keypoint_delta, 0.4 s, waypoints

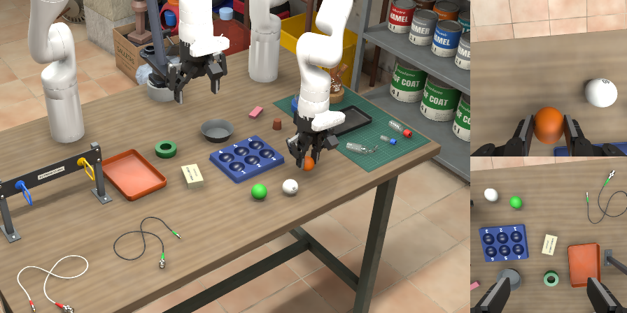R -72 817 1306, 0 100 0, -86 0 -52, 85. L 207 1030 1344, 0 100 0, -86 0 -52, 37. Camera 1096, 1 61 79, 100 -2 0

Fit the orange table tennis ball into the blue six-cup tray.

R500500500 L426480539503500504495500499
